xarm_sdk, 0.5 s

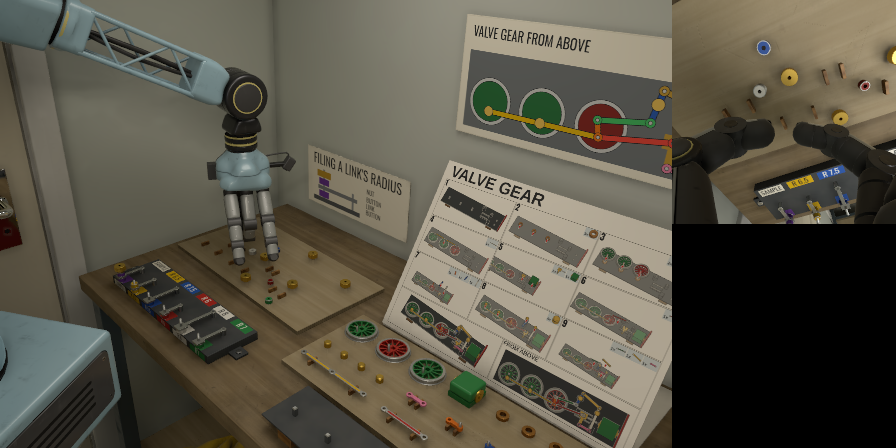R 772 11 73, -1 0 -100, -85 -52 1, 16, tips 0 -21 158, 30 125 157, 0 18 160, -30 125 157. Base. Camera -212 -430 612, 87 23 -44, 26 -97 1
arm.set_servo_cartesian([772.5, 10.8, 72.8, 179.3, 0.5, -58.5])
arm.set_gripper_position(87)
arm.move_thumb(0.0, -20.7, 157.7)
arm.move_index(30.3, 124.8, 156.8)
arm.move_middle(0.0, 18.2, 160.1)
arm.move_ring(-30.3, 124.7, 156.8)
base.move(0.0, 0.0, 0.0)

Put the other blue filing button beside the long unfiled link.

arm.set_servo_cartesian([827.2, -34.7, 40.9, 179.9, 0.0, -52.3])
arm.set_gripper_position(88)
arm.move_thumb(0.0, -20.3, 157.7)
arm.move_middle(0.0, 17.6, 160.0)
arm.move_ring(-30.3, 124.3, 157.0)
